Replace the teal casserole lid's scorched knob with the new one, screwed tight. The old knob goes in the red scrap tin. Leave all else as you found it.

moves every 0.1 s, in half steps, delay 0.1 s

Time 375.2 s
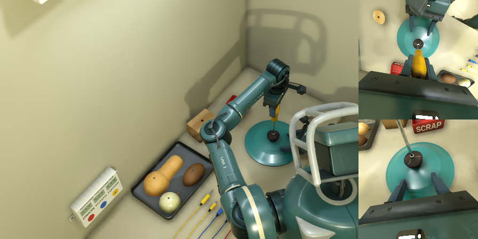C552 R562881510434566537548499588064e657861447 L551841515499600500457499410027e497801464

L499508501501388499500
L501506504500396500500
L503498503501434501500
L501488501503480500500
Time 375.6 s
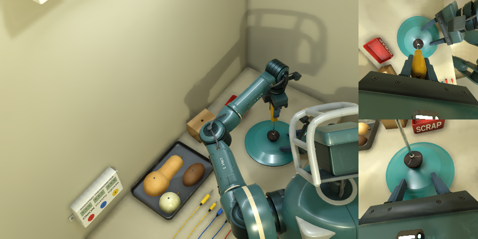C552 R562881510434566537548499588064e657861447 L550841514500600499533499406027e497802464

L499488501503540497500
L498494504500588497500
L500500503500612500500e500478503
L501500504500616500500
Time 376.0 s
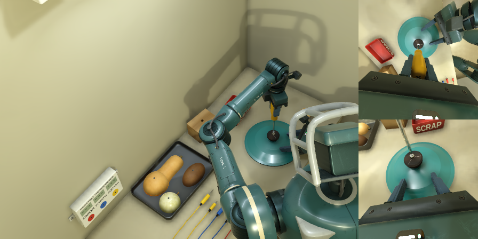C552 R562881510434566537548500588064e657861447 L550839514500600500514500401027e496801464

L501500504500616500500
L501502504500614500500
L503500503500614500500
L501500501500616500500
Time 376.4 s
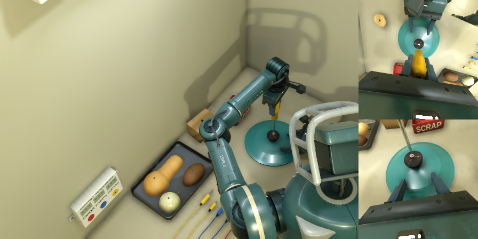C552 R562881510434566537548500588064e657860447 L551839515500600500435500424027e496797464

L501500501500616500500
L503500500500616500500
L503500500500616500500
L503502500500614500500
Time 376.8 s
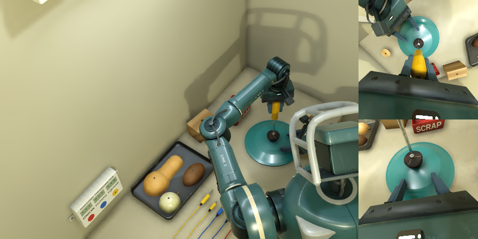C552 R562881510434566537548500588064e657860447 L551839515500600500400500497027e497796465

L501502501499614499500
L501500501499616499500
L500500497501616499500
L500500497501614499500
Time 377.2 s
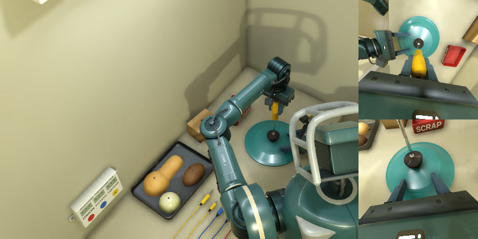C552 R562881510434566537548500588064e657860447 L552839515500600500431500572027e497795465

L499500499500614500500
L500500500499616501500
L499502499500616500500
L499502499500614500500
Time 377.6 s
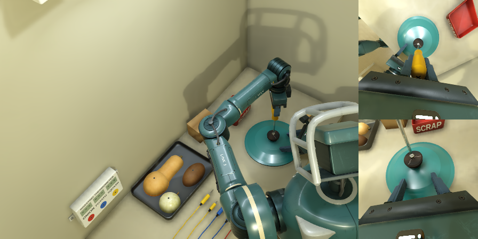C552 R562881510434566537548500588064e657860447 L552839514500600500508500600027e496794464

L497500500500614500500
L497500500500610500500
L497500500500586500500
L499502501500556500500
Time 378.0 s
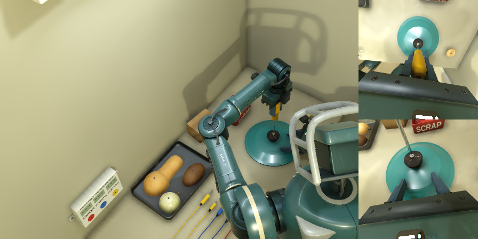C552 R562881510434566537548500588064e657860447 L551839514500600500578500562027e495794464

L501510504499528501500
L503518503499502501500
L501516501500458500500
L501508501501416499500
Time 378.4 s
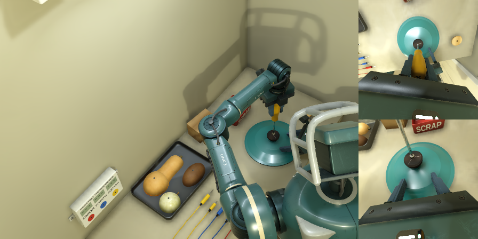C552 R562881510434566537548500588064e657860447 L551841514499600500591501541027e496794464

L498506504500394497500e499514501
L500506506499388499500
L501506504500388500500
L504508502501390501500
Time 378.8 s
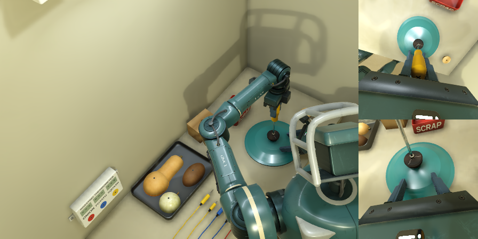C552 R562881510434566537548499588064e657861447 L551841514500600500545500589027e496796464

L500508503501390499500
L500508503501388499500
L498508504500388497500
L501508504500388500500
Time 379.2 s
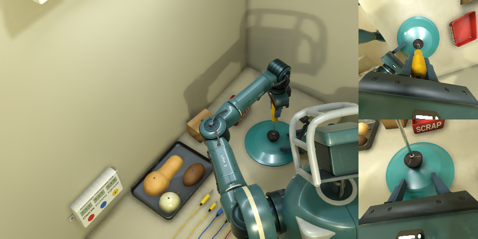C552 R562881510434566537548499588064e657861447 L551841515500600500468500595027e496796464

L501508504500390500500
L501508504500390500500
L500508503501390499500
L500508503501388499500
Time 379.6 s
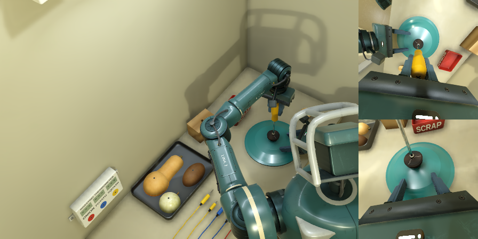C552 R562881510434566537548499588064e657861447 L551841515499600500410499544027e497796465

L500508503501388499500
Re499502499 L500508503501388499500e496516498
L499508501501390499500
L499508501501390499500
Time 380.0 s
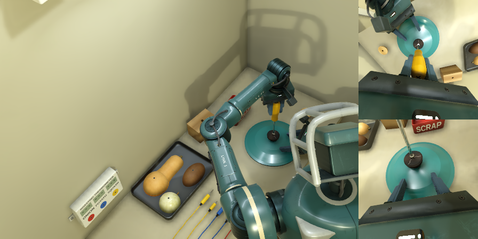C552 R562881510434566537548499588064e657861447 L551841515499600500406499466027e497797465

L499508501501388499500
L499508501501388499500
L499508501501388499500
L500508500501388499500
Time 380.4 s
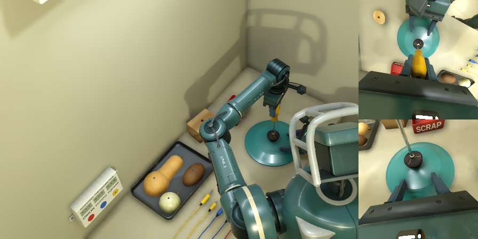C552 R562881510434566537548500588064e657861447 L551841515499600500457499410027e496799464

L500508500501388499500
L501508501500396500500
L503508503500434500500
L500508503501472499500
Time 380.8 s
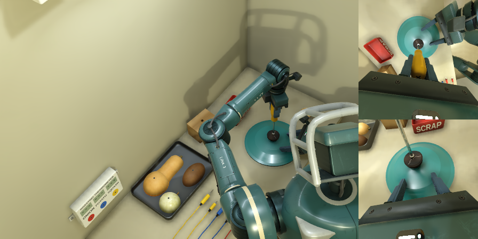C552 R562881510434566537548499588064e657861447 L551841514499600500533500406027e496800464

L499508501
hold
R500508500497498497504 L500504503
R499492499497496497500 L500490503500500500500
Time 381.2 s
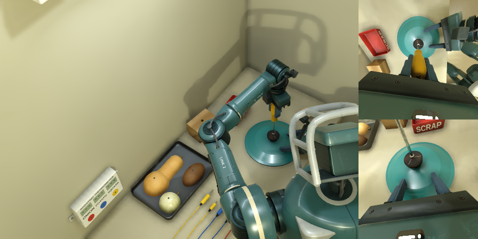C552 R562881510434566537548500588064e657861447 L551841514500600500544500410027e496800464

R499474501497494497504 L499474499500502500500
R490452507499490496500 L492462480500508500500e479474495
R481448512497488494500e491490528 L483464459500516500500e454462486
R474460516497486494500e469482549 L472472438500524500500e434450477
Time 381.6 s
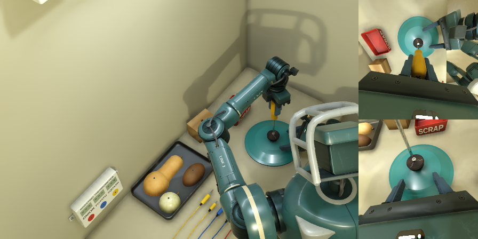C552 R561876510434568533544500590072e657859452 L550836513500600500541500409027e495797464

R476474518497488494500 L465478420500530500500e424452467
R486488511 L465486411500532500500e426466463
R494496503 L467490419497532500500e439472465
L473496434497526500500e451482469
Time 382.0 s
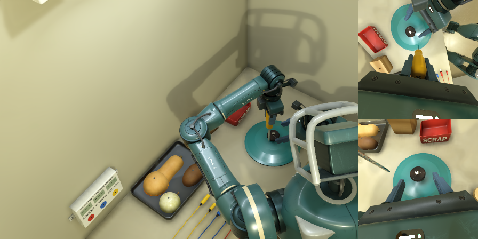C552 R557870513434570527537500593072e651856460 L543831498500600501523501403027e480788458

L481498457497518500500
L491500476500510500500
hold
L500500497
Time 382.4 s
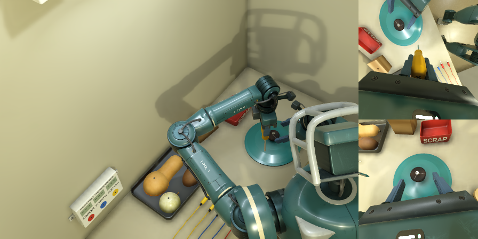C552 R556870513434570527537500593072e651856460 L539831488500600500508500400027e472786453

hold
hold
R489512503500498500496
R477524508500498500492
R471528511500500500494
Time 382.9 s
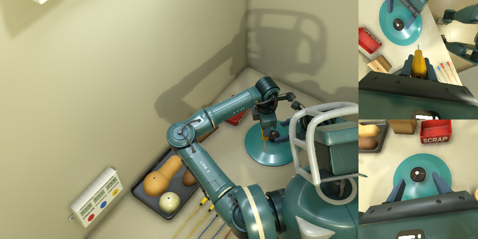C552 R556871514434570526537500593068e651856460 L539831487500600500508500400027e472786453

R473526509
R477524508
R481520507
R490512504
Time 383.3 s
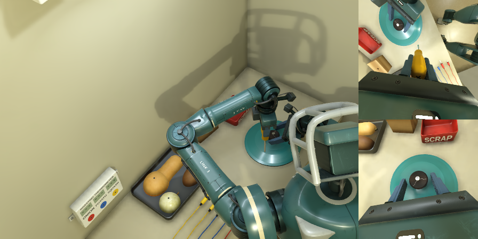C552 R550876516434570526537500593062e646858460 L539831487500600500508500400027e472786453

R496504501
hold
R500500500500500500492
hold
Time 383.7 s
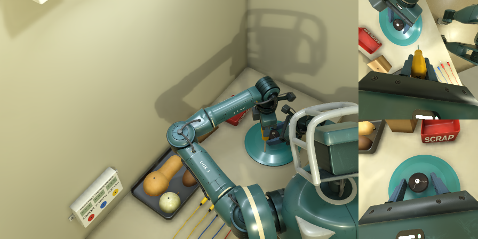C552 R549878516434570526537500593062e644858460 L539831487500600500508500400027e472786453

R500500500500500500492
R500500500500500500492
R500500500500500500492
R500500500500500500492
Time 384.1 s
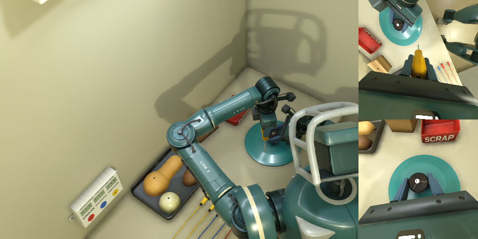C552 R549878516434570526537500593047e644858460 L539831487500600500508500400027e472786453

hold
R500500500500500500492
R500496500
R500482500
R500470500
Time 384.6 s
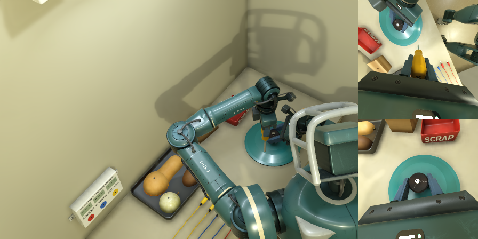C552 R549878516434570526537500593045e644858460 L539831487500600500508500400027e472786453

R500478500
hold
hold
hold
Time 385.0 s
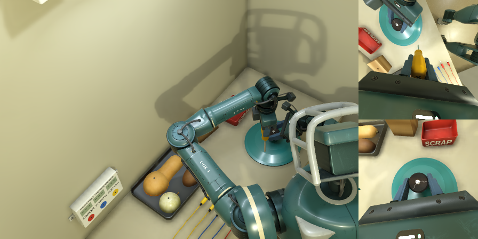C552 R549874516434570526537500593045e644857462 L539831487500600500508500400027e472786453

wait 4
R491486511500502500500
R478474526500506500500
R458478551500512500500
R440492571500518500500
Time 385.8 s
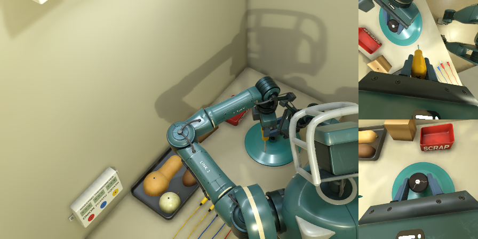C552 R546870520435570528540500592045e641856464 L539831487500600500508500400027e472786453

R430498583500520500500
R429500585501520499500
R430500583503520500500
R432502582501520501500
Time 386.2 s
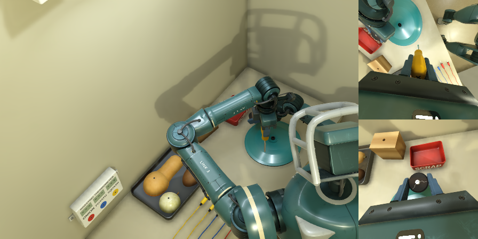C552 R531870537440571536552500586045e624851472 L539831487500600500508500400027e472786453

R431506585500520500500
R433508580500518500500
R446508562503514500500
R464508543503510500500
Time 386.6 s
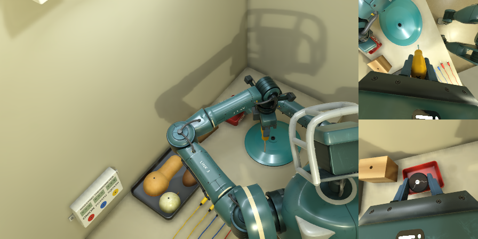C552 R517872554445571544563501578045e604839477 L539831487500600500508500400027e472786453

R482504525e469462508
hold
hold
hold
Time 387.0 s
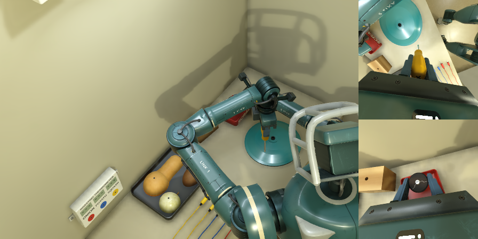C552 R514872558446570546565500576045e596831479 L539831487500600500508500400027e472786453

hold
R502518496
R504538493e508508500
R504548493
R503544500
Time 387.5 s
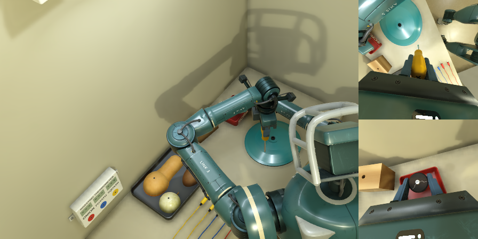C552 R514876557446570546565500576045e596832479 L539831487500600500508500400027e472786453

R499536499
R499526499
R500514500
R500504500
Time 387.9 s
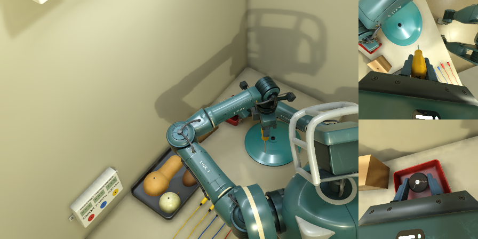C552 R515884557446570546565500576045e595833478 L539831487500600500508500400027e472786453

hold
hold
R500500500500500500511
hold
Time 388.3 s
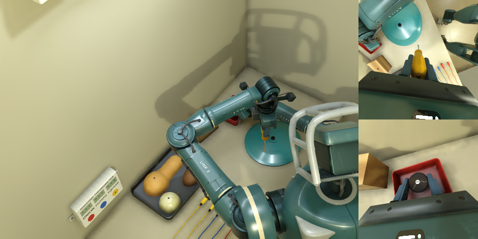C552 R515885557446570546565500576045e595833477 L539831487500600500508500400027e472786453

hold
hold
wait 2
R503474497
R509446495500500500516
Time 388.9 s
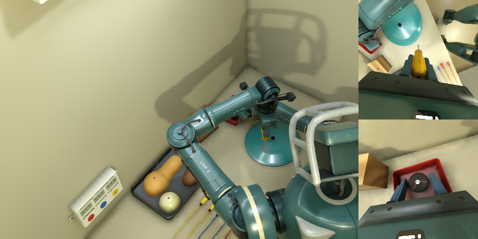C552 R515885557446570546565500576056e595833477 L539831487500600500508500400027e472786453

R517428492500502500500
R530430488
R558450483500506500500
R590478481500508500500
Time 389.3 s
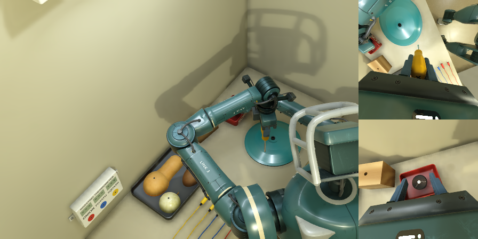C552 R518871555446570547566500575059e604835480 L539831487500600500508500400027e472786453

R607494481499510501500
R609500481499510501500e597540483
R608504480499510499500e593536475
R608506480499510499500
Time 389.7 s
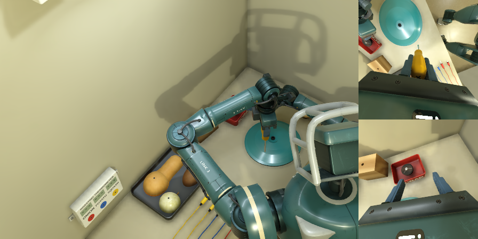C552 R539868551449570550571500571072e624843479 L539831487500600500508500400027e472786453

R609508481500512500500
R609512481499512501500
R609518481499510501500
R609524481500510500500
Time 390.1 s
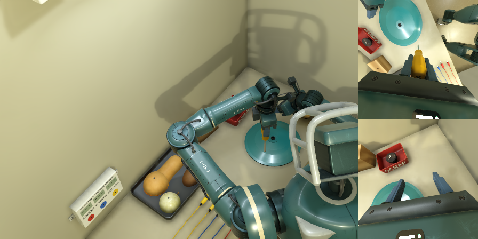C552 R561869547454570554576500565072e644848472 L539831487500600500508500400027e472786453

R604530481500510500500
R598532481499508499500
R578528486499506499500
R555522491500506500500
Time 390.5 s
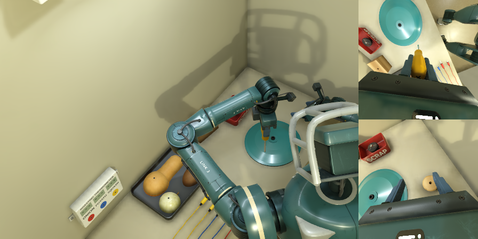C552 R583874542458570557580500559072e662848462 L539831487500600500508500400027e472786453

R528512495
hold
hold
hold
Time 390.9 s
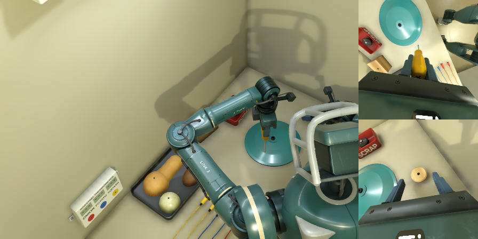C552 R591877541459570558582500557072e668848458 L539831487500600500508500400027e472786453

hold
R494512508500500500496
R487524518500500500492
R484528524
R485526522
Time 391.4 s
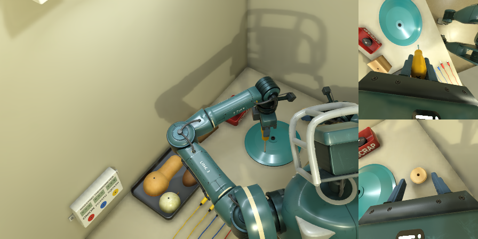C552 R590880543459570558582500557064e665849459 L539831487500600500508500400027e472786453

R485522519
R487520515
R491512508
R500504503500500500497
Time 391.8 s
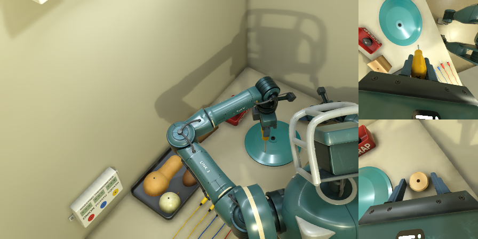C552 R587885547459570558582500557064e661850461 L539831487500600500508500400027e472786453

hold
R500498500500500500492
R500500500
R500500500500500500492
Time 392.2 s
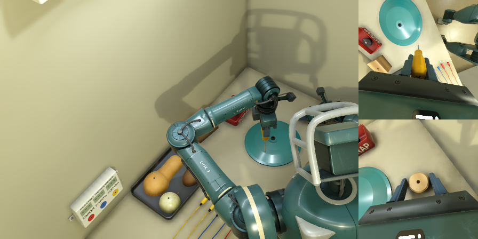C552 R587885548459570558582500557053e660850461 L539831487500600500508500400027e472786453

hold
R500500500500500500492
hold
R500500500500500500492
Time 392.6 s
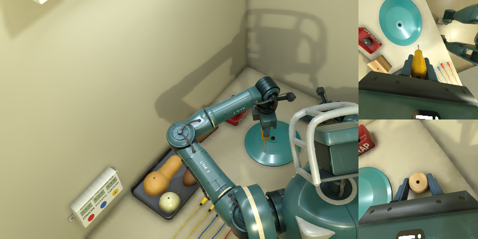C552 R587885548459570558582500557046e660850461 L539831487500600500508500400027e472786453

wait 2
R500474500
R496448496500498500500
R476440481500490500500
R454452461500478500500
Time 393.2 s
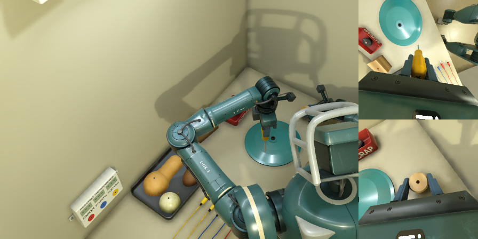C552 R586880547459570558582500558045e661849462 L539831487500600500508500400027e472786453

R432468443500468500500
R420482433500462500500
R413492426500460500500
R414496427500462500500
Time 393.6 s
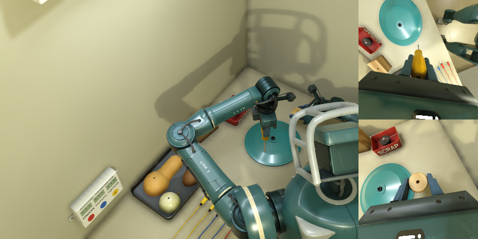C552 R573873537448570548568500573045e660848465 L539831487500600500508500400027e472786453

R417500427500462500500
R422504433500466500500
R436506445500472500500
R453508459500478500500
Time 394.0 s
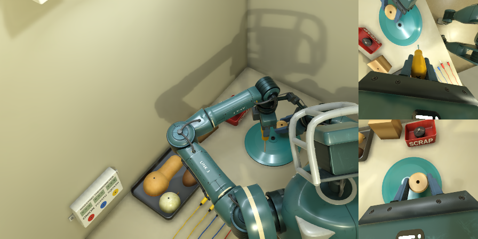C552 R556873522437570533546500589045e653849467 L539831487500600500508500400027e472786453

R475506477
R492502491499496501500
hold
hold
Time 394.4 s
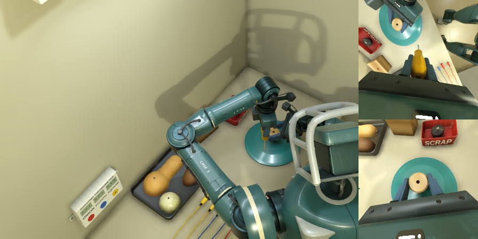C552 R549874516434570526537500593045e650850468 L539831487500600500508500400027e472786453

hold
R499510501
R499520501
R499522501
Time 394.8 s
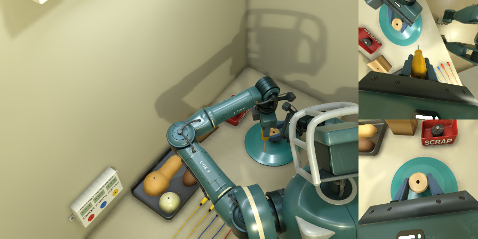C552 R549875516434570526537500593045e650850468 L539831487500600500508500400027e472786453

R499516501
R500510500
hold
hold
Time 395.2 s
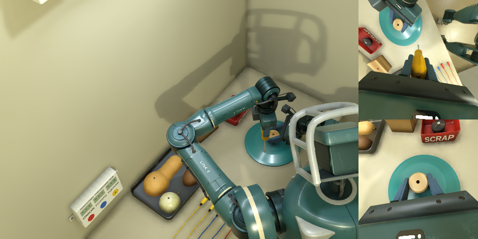C552 R549878516434570526537500593045e650851467 L539831487500600500508500400027e472786453

R501500501500500500515
hold
hold
hold
hold
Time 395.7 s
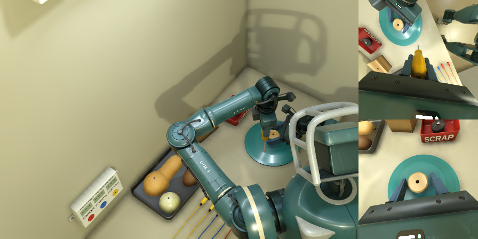C552 R549878517434570526537500593060e650851467 L539831487500600500508500400027e472786453

hold
R504476499
R504452502500502500492
R488448522501508499500
R464462546499514499500
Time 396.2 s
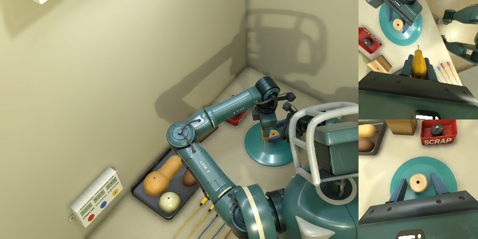C552 R550873517434570527538500593060e650850468 L539831487500600500508500400027e472786453

R443478568500518500492
R432490579500520500500
R429500582500522500492
R430504583500522500500
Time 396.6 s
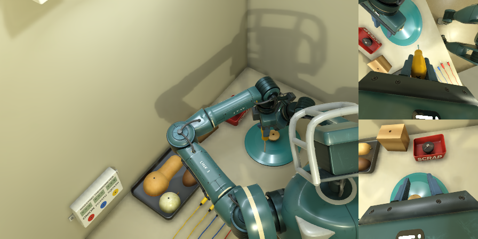C552 R539868530438571534548500588044e636847475 L539831487500600500508500400027e472786453

R432512582503522500494
R434518576503520500500
R448522561500516500500
R464518543500512500500
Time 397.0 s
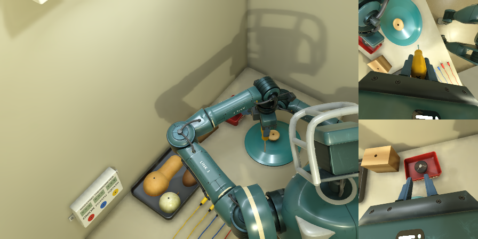C552 R525870547444571543561500579030e616841479 L539831487500600500508500400027e472786453

R481512524
hold
hold
hold
